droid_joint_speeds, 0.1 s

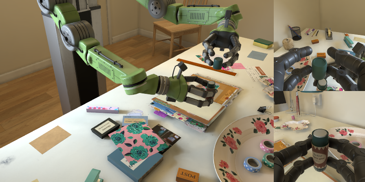R joints 3 -1 38 46 95 -58 19, 675 -36 125, 66 72 -22, 73 -68 -2, 16, tips 18 -14 146, 18 18 145, -18 18 145, -18 -16 145. L joints 1 16 39 43 97 -88 37, 678 -25 245, 33 -91 -27, -94 -33 -4, 23, tips 18 20 146, 18 -20 147, -18 -20 147, -18 20 147. Torso joints 687. Camera 935 -676 541, -57 63 -53, 74 67 0

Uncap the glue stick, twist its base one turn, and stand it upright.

[0.02, -0.03, 0.08, -0.05, -0.02, -0.04, 0.31, 1.00, 0.000, 0.000, 0.000, 0.000, 0.000, 0.000, 0.000, 0.000, 0.000, 0.000, 0.000, 0.000, 0.19, -0.12, -0.01, 0.05, -0.45, 0.41, 0.06, 0.83, 0.000, -0.011, 0.010, 0.000, 0.000, 0.000, 0.000, 0.012, 0.003, 0.000, 0.000, 0.000, 0.000]
